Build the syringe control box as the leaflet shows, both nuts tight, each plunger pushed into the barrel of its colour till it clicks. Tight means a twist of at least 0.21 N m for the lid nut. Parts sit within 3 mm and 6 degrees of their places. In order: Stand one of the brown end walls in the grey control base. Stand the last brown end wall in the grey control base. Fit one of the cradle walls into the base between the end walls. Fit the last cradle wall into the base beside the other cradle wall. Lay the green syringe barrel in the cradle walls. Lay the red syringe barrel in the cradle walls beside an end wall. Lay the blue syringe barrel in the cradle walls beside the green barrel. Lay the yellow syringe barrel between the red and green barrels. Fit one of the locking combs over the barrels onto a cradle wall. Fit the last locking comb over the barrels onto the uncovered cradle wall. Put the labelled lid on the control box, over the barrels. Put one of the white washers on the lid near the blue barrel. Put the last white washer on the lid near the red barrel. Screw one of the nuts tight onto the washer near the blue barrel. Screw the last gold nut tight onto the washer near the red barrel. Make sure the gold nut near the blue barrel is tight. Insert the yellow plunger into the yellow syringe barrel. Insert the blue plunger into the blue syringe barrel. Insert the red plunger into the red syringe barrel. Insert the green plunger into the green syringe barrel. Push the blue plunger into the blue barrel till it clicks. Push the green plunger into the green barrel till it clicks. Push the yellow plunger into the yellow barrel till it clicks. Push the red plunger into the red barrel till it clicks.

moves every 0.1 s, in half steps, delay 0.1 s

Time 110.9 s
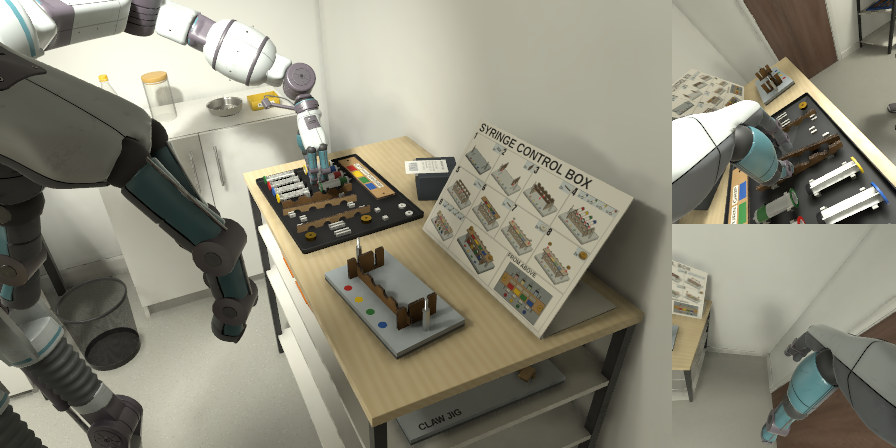C533 R464548310500600501599500487119t521486652i530630654m506630655e360553253 L474660560500600500460500591014t521459653i534425655m509425654e371550588

L499542498
L501548502
L500546500
L500538500
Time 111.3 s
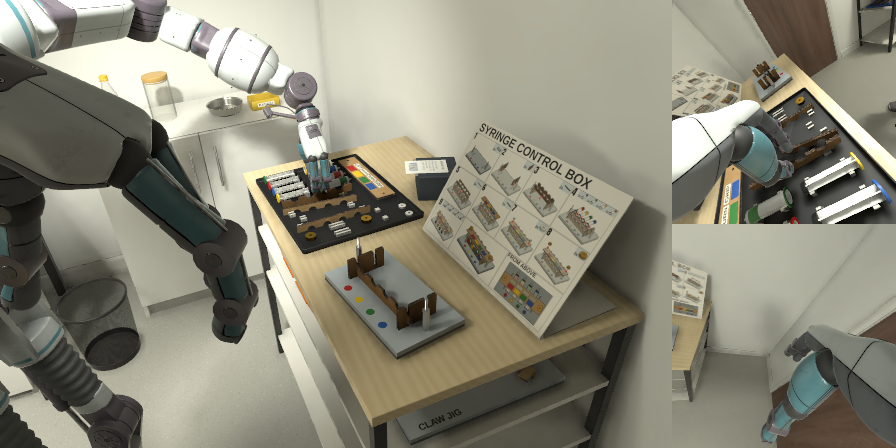C533 R464548310500600501599500487119t521486652i530630654m506630655e360554253 L474668560500600500460500591014t521459653i534425655m509425654e373554587

L498526501
L497518499e508502498
L500510500
hold
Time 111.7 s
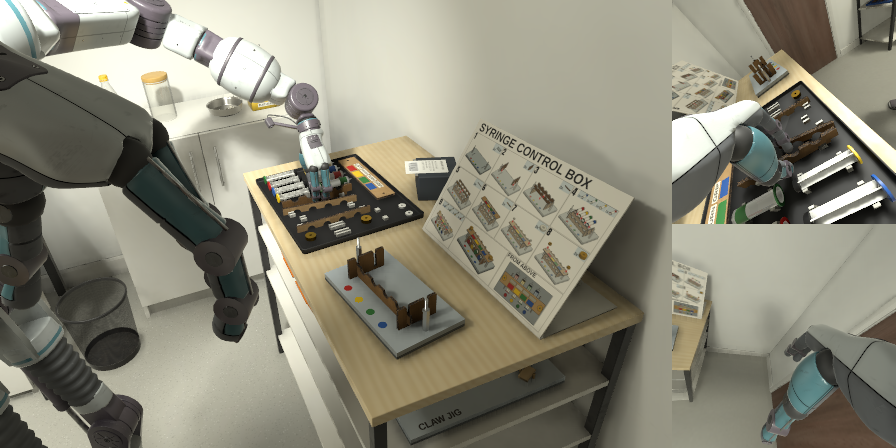C533 R464548310500600500599500487119t521486652i530630654m506630655e360554253 L473674559500600500460500591014t521459653i534425655m509425654e375557586

L500502500
Lm501499501
Lt500498500i500502500m501500501
Lt500494500i500505500m500504500
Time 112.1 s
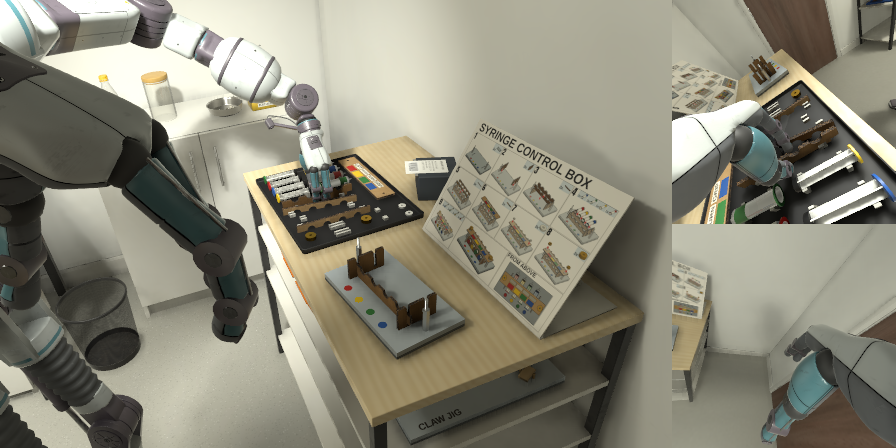C533 R464548310500600501599500487119t521486652i530630654m506630655e360554253 L474674560500600500460500591013t521459653i534425655m509426654e375557586

Li500505500m500505500
Lt500495500i500506500m500505500
Lt500500499i500506500m500505500
Li500506500m500499500
